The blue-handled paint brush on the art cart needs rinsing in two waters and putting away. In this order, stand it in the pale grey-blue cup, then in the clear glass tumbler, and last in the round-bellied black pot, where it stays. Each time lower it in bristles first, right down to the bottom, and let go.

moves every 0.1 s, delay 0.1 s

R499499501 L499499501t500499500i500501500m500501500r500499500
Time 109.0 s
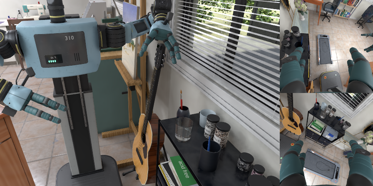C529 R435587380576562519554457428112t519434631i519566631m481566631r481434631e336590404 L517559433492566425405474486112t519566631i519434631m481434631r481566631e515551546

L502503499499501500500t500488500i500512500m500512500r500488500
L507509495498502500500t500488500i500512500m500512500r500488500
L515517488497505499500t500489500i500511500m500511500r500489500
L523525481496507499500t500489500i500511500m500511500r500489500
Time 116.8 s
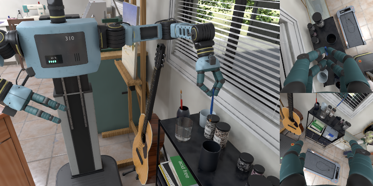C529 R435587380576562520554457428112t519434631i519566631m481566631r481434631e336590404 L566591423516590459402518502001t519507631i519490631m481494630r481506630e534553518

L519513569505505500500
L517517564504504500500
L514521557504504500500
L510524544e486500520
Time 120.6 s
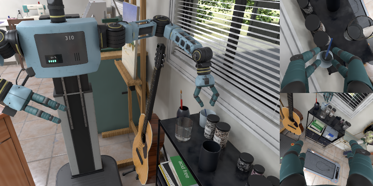C529 R435587380576563519554457428112t519434631i519566631m481566631r481434631e336590404 L576624456514594469403519514030t519523631i519477632m481478631r481522631e526552534

hold
hold
L497502499502498497500t500498499i500504499m500504499r500497499
L495505497504496493500t500495499i500508498m500508498r500493499
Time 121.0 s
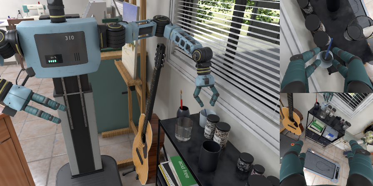C529 R435587380576563519554457428112t519434631i519566631m481566631r481434631e336590404 L576624456514594469403519514030t519523631i519477632m481477631r481523631e526552534

L493510494506493489500t500495500i500505500m500504500r500496500
L491512492507492486500t500501500i500501500m500501500r500500501
L491512492506492486500t500497499i500505499m500505499r500495499
L492510493505493487500t500501500i500499500m500499500r500501500
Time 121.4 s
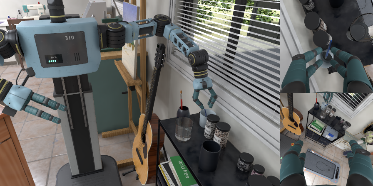C529 R435587380576563519554457428112t519434631i519566631m481566631r481434631e336590404 L575627455524594475404527510021t519519631i519482631m481482631r481519631e526551532

Lt500497500i500504499m500504499r500496499
L497503498t500496499i500506498m500506498r500494498
Li500507498
Lt500501501i500497501m500497501r500502501
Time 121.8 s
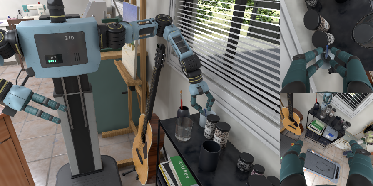C529 R435587380576563519554457428112t519434631i519566631m481566631r481434631e336590404 L573630453535592481407537505015t519516630i519485630m481486630r481515630e528551530

Lm500494502
hold
Lt500496500i500503501m500502501r500497501
L498499501t500495500i500504501
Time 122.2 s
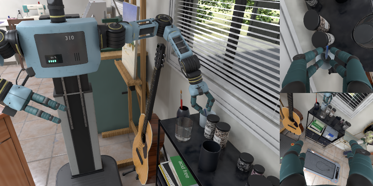C529 R435587380576563519554457428112t519434631i519566631m481566631r481434631e336590404 L573630453536592481407537505017t519517631i519484630m481484630r481516630e528551530

L497499501t500495500
Lt500495500i500505500m500504500r500495500
Lt500495500i500506500m500505500r500495500
Lt500495500i500506500r500495500
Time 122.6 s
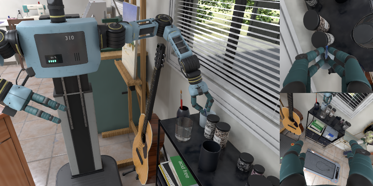C529 R435587380576563519554457428112t519434631i519566631m481566631r481434631e336590404 L573630453536592481407537505007t519511631i519488631m481487631r481512631e528551530

Lt500501500i500501500m500505500r500495500
Lt500501500m500505500r500495500
Lm500505500
Lt500495498i500508497m500504498r500496498
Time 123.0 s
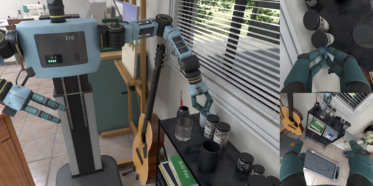C529 R435587380576563519554457428112t519434631i519566631m481566631r481434631e336590404 L573630453536592481407537505004t519510631i519490632m481492631r481507631e528551530

Lt500492498i500511496m500507496r500492496
Lt500493498
Li500510496
L499498500
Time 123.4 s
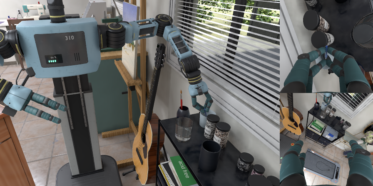C529 R435587380576563519554457428112t519434631i519566631m481566631r481434631e336590404 L573630453536592481407537505001t519508631i519491632m481493631r481505631e528551530

L497493498
L495485495
L493474491499499501500
L492464487497497502500
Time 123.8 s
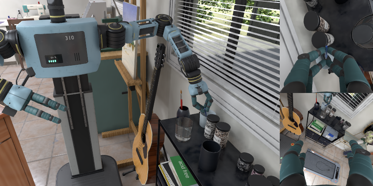C529 R435587380576563519554457428112t519434631i519566631m481566631r481434631e336590404 L572628452536592481407537505001t519508631i519491632m481493631r481505631e528551530

L490454484494494504500e499504502
L487447480492491505500
L481444477490488507500
L474446474488487508500
